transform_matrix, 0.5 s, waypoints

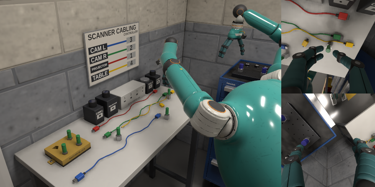R 413 -389 266, 0 1 -100, 33 94 1, 126, tips 0 -75 146, 12 74 147, -12 74 147. L 595 -64 102, -5 6 -100, 42 -90 -8, 23, tips 0 21 146, 12 -19 147, -12 -20 146. Base. Camera -291 818 634, 72 -55 -44, -61 -80 0
right matrix: -0.944 0.330 0.001 0.413 0.330 0.944 0.006 -0.389 0.001 0.006 -1.000 0.266; gripper: 0.126; thumb: 0.000 -0.075 0.146; index: 0.012 0.074 0.147; middle: -0.012 0.074 0.147
left matrix: 0.906 0.420 -0.045 0.595 0.422 -0.904 0.063 -0.064 -0.015 -0.076 -0.997 0.102; gripper: 0.023; thumb: 0.000 0.021 0.146; index: 0.012 -0.019 0.147; middle: -0.012 -0.020 0.146
base: 0.000 0.000 0.000

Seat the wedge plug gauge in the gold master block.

right matrix: -0.944 0.330 0.001 0.412 0.330 0.944 0.005 -0.389 0.001 0.005 -1.000 0.266
left matrix: 0.906 0.420 -0.045 0.589 0.422 -0.904 0.063 -0.068 -0.015 -0.076 -0.997 0.061; index: 0.012 -0.020 0.147; middle: -0.012 -0.020 0.147
